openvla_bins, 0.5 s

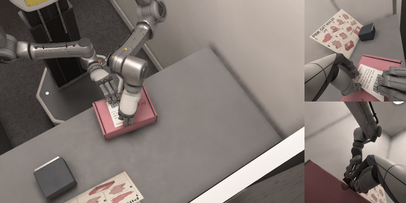R -150 -10 1326, 43 90 10, 26 -2 -97, 0, tips 17 43 134, 24 56 135, 7 54 135, -11 49 130. L -103 43 1290, -2 30 96, 22 -93 29, 21, tips 15 -32 134, 25 -69 136, 6 -69 135, -11 -70 132. Base. Camera 2170, 5 -39 -92

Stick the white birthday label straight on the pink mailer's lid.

128 129 128 128 128 128 0 128 128 128 128 128 128 128 128 128 128 128 128 127 135 144 128 128 128 54 128 128 128 128 128 128 128 128 128 128 128 128 128 128 128
